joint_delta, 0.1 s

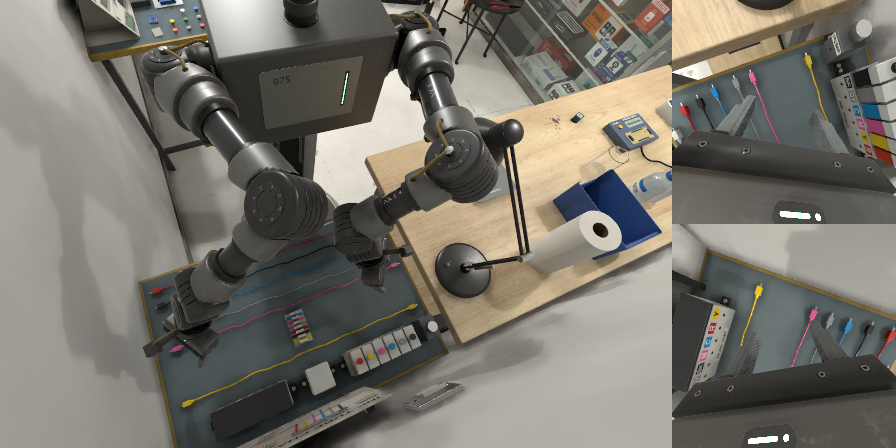R joints 104 -23 133 111 27 -13 63, 530 -410 131, 26 -35 -90, -80 -60 0, 69. L joints 103 -10 -130 98 -72 1 75, 497 103 131, 21 39 -90, 87 -48 0, 77. Torso joints 840. Base. Camera 645 -186 1020, -33 22 -92, 32 94 11

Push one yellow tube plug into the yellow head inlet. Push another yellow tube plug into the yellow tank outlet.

R457528518358444639687500 L446507470354500552506500 B500500500
